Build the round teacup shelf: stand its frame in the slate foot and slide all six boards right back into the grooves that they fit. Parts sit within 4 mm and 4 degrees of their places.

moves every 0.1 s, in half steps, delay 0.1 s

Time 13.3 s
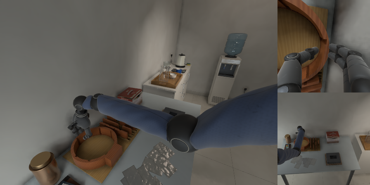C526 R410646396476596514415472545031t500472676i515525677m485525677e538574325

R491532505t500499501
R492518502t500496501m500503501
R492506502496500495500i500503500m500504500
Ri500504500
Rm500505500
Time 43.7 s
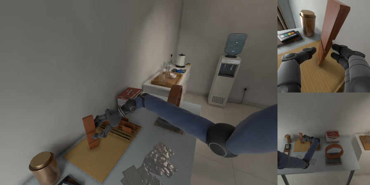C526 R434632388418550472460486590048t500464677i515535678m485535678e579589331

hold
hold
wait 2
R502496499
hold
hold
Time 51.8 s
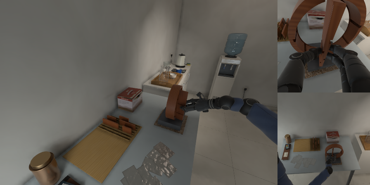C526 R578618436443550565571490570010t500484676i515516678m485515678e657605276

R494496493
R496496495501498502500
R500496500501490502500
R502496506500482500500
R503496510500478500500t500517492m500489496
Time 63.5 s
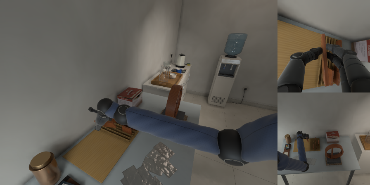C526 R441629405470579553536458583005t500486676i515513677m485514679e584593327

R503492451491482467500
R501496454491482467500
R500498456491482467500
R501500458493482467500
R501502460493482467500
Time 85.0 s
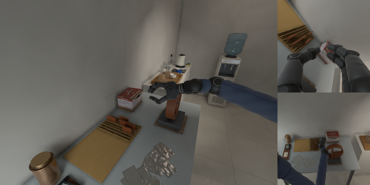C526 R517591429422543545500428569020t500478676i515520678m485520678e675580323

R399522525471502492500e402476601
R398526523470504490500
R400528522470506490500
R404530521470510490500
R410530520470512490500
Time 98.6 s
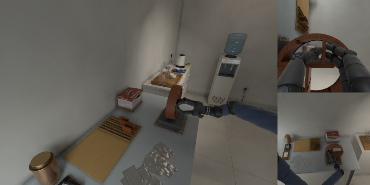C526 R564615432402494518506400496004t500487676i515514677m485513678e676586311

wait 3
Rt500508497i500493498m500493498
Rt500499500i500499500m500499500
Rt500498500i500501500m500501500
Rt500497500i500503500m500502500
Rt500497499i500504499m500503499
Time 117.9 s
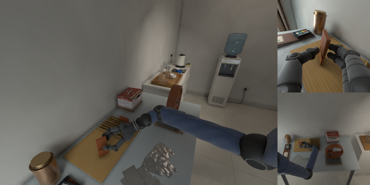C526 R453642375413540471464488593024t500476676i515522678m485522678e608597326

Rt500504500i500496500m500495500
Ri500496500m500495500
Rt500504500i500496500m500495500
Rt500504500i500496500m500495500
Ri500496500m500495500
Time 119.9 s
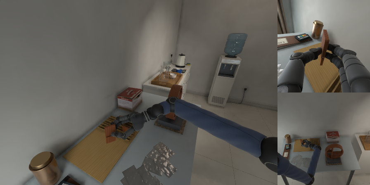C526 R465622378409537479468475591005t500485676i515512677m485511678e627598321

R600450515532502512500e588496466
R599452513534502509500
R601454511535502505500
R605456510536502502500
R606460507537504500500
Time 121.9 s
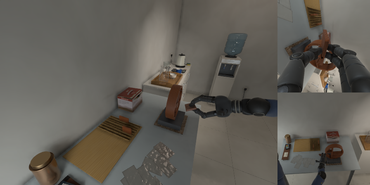C526 R580596402428535560477407528005t500485676i515512677m485511678e695585256

R547518591518520505500
R536516598520516503500
R523516604521512500500
R513514604520508498500
R500512596518506497500
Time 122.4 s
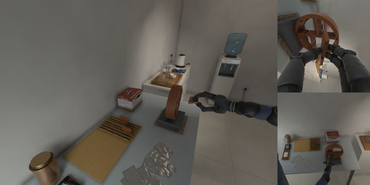C526 R593600427437521574483402513005t500485676i515512677m485511678e686592260

R489508584516506498500
R475504557510504497500
R465500531504502499500
R474498512
R488496503
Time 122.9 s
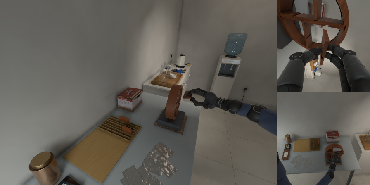C526 R591602446439514578482402503005t500485676i515512677m485511678e679595274

hold
hold
R498498499
hold
hold
hold
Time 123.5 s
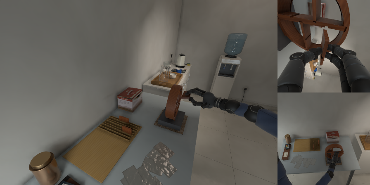C526 R589602447440514579482402503005t500485676i515512677m485511678e678596275

hold
hold
R496498499
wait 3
R490496501504500499500
R483496505505498496500
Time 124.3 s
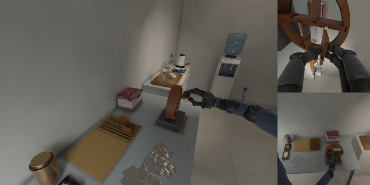C526 R589602447440514579482402503005t500485676i515512677m485511678e677596275

R481496506
R487496504
R492496500
R496492499
R498492499
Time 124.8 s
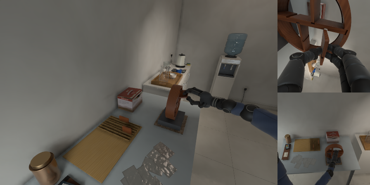C526 R585602449439513578480402501005t500485676i515512677m485511678e676596277

R498492499502500501500
R498500499507500510500
R496510499512500521500
R494516500515500529500
R494514500516500527500
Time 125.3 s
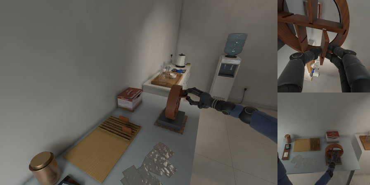C526 R585602449439507579486401497005t500485676i515512677m485512678e672599276

R492512500512502521500
R494508500509502516500
R496504499505500509500
hold
hold
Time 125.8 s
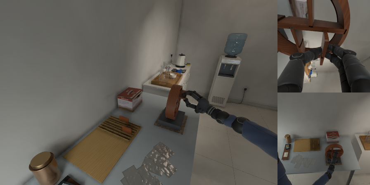C526 R583605450440486578506401487005t500485676i515512677m485511678e662603274

hold
R487498504
R476498511
R471498515
R470498513
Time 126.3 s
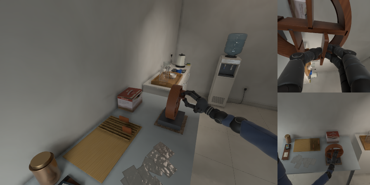C526 R581605451439485578506401487005t500485676i515512677m485511678e660604276

R472498510
R476498509
R481498507
R487498506
hold
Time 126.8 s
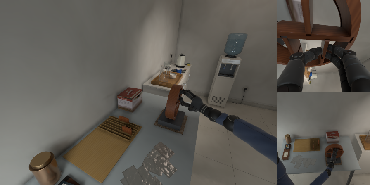C526 R574605455439486578506401487005t500485676i515513677m485511678e656605280

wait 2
Rt500508497i500494498m500493497
Rt500501500i500499500m500499500
Rt500498500i500501500m500501500
Rt500497500i500502500m500502500
Rt500496499i500503499m500503499
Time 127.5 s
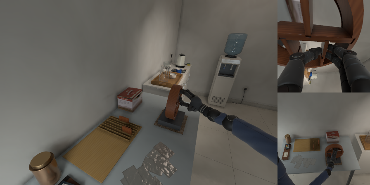C526 R574605455440486578506401487008t500483676i515514678m485513679e656605280

Rt500495500i500505499m500507499
Rt500497501i500505500m500507500
Rt500498501m500505501
Rm500502500
Re514492513
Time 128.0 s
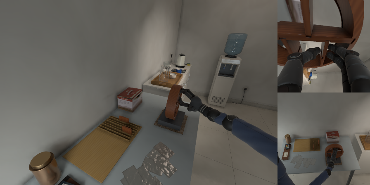C526 R574605455440486578506401487019t500479677i515520678m485521678e656605280

Re530486516
Re535484519
R509496493e533484513
R530496483e534486494
R553496468
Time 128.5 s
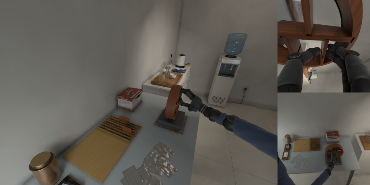C526 R574605455439486578506401487020t500478677i515520678m485521678e663601282

R565492452498500501500
R564482440492500502500
R547468424484500502500
R523458412474498505500
R495454410469498509500
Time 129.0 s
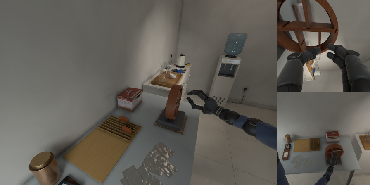C526 R590601438440493579507400496020t500478677i515520678m485521678e675598267

R468458418468498513500
R447466432466500514500e524486474
R433474442467500516500e526486497
R423478449467502516500e512494511
R413484456467502516500e486510516
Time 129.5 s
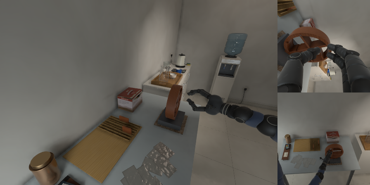C526 R579592419440510579520406527020t500478677i515520678m485521678e682594254

R402488464467502516500e461522524
R396494470466502514500
R393496476468502513500
R393502483468504511500
R392508485467504509500
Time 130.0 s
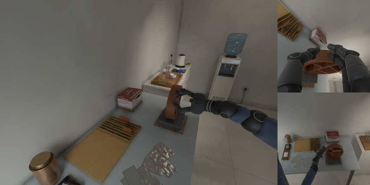C526 R555591411439524576532420551020t500478677i515520678m485521678e671600259

R393512489467504509500
R394518493467504507500
R395522497466504506500
R398526500465504502500
R401532501462504498500
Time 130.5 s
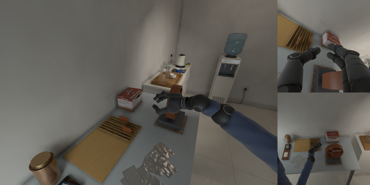C526 R526596410440541569541442571020t500478677i515520678m485521678e648608272

R405536504463506496500
R412538506463506494500
R421542506464506490500
R429540506465506487500
R437542506465506487500
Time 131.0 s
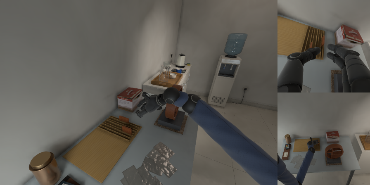C526 R499610411447567552544469584020t500478677i515520678m485521678e619610288

R445540505466506485500
R450540506467506480500
R454540505469504478500
R457540504469504478500
R461542503471506479500
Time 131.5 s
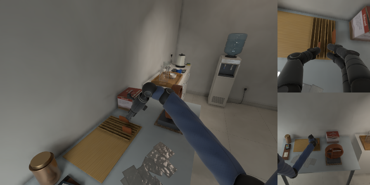C526 R485623414461586532545488588020t500478677i515520678m485521678e579606293

R470546502476506480500
R480550502481504485500
R492546500490502493500
R499534496
R503516497
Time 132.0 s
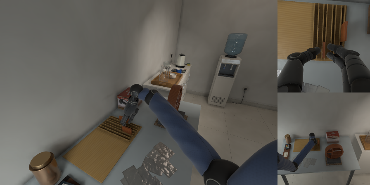C526 R479637414473595517548498588020t500478677i515520678m485521678e565599301

hold
hold
hold
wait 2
R504496499
hold
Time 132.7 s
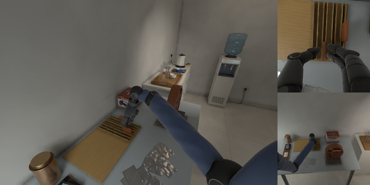C526 R479638414473595517548498588020t500478677i515520678m485521678e567600302

R503496497
hold
hold
R504512499e510496520
R506526498498498501500
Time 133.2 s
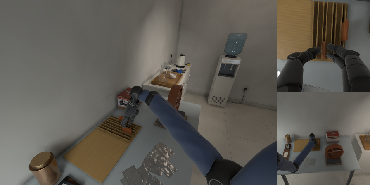C526 R479638414473595517548498588020t500478677i515520678m485521678e567600301

R508532498
R503530497
R501528498
R502522499
R504512499
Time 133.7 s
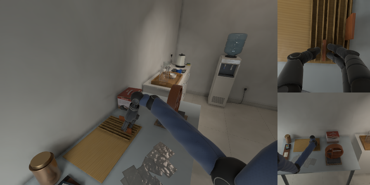C526 R480647414473595516547499588020t500478677i515520678m485521678e572601304

hold
hold
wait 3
R499494496
hold
hold
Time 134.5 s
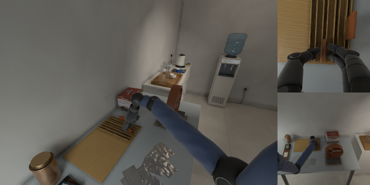C526 R480649414473595516547499588020t500478677i515520678m485521678e574601304

hold
Rt500505500i500496500m500496500
hold
Rt500505500i500495500m500496500
Rt500505500i500495500m500495500
Rt500505500i500495500
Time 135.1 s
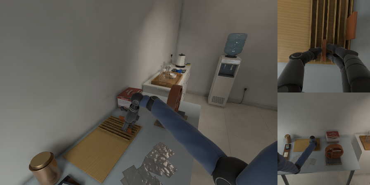C526 R480649414473595516547499588012t500483677i515517678m485517678e574601304

Rt500505500i500495500m500495500
Rt500503498i500498499m500498499
Rt500509495i500493497m500493497
Rt500516492i500488494m500489495
R502496499t500517492i500487494m500488495
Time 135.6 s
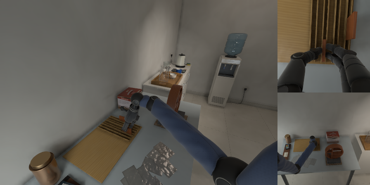C526 R480649414473595516547499588006t500486677i515514678m485514678e574601304

Rm500488495
hold
Re507496517
hold
Re510492526
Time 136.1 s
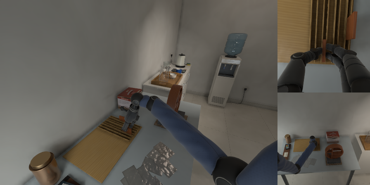C526 R480649414473595516547499588005t500487676i515514678m485514677e574601305

R501492498e508490529
R502468499e485490515
R501442498
R499420496
R501412496502500501500
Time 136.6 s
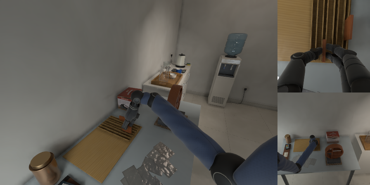C526 R480643414472595516547499588005t500487676i515514678m485514677e571599306

R511418495509500508500
R523432493515498516500
R535446490521496523500
R546460485526494526500e598540472
R558472477527488523500e632544475
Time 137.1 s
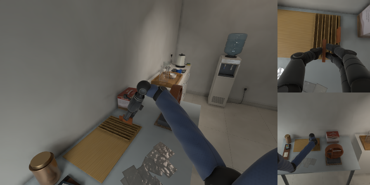C526 R484624413462589526546494589005t500487676i515513678m485514677e565601295

R568478470528484519500
R577484465529482515500
R585492463529478513500
R591498463529476508500
R598502466530476504500
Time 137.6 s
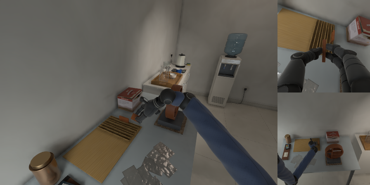C526 R499619407446575539537479591005t500487676i515513678m485514677e601611283

R603508468529476500500
R608510471531476499500
R609512475530476498500
R612512478530478496500
R612514485530478496500
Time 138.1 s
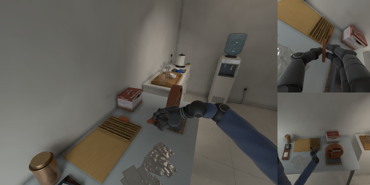C526 R528621398436562545514452587005t500487676i515513678m485514677e635611268

R612514491530476496500
R610516498528476496500e589474470
R607516505529478498500e579472477
R603514512529476498500e576470491
R599514518529476498500
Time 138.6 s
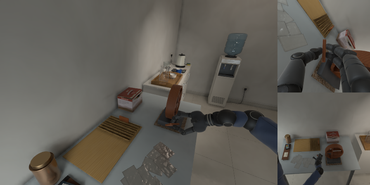C526 R557625396428553546494430571005t500487676i515513678m485514677e661604257

R589512527527476501500
R581512535527474501500
R566510541526472503500
R554508545524474505500
R539506549523474508500
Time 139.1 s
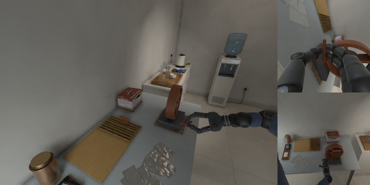C526 R580629404418541539480415548005t500487676i515513678m485514677e679596265

R527504551523472506500e525472601
R514504554523472508500
R501504554521472508500
R488502551517474510500
R476500546515478508500
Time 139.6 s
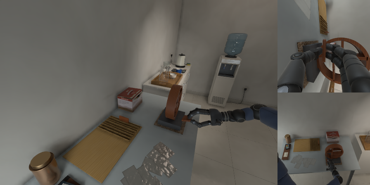C526 R586631418407527524478405522005t500487676i515513678m485514677e685588290

R468500534509488504500
R467498522
R477496509
R492496500
hold
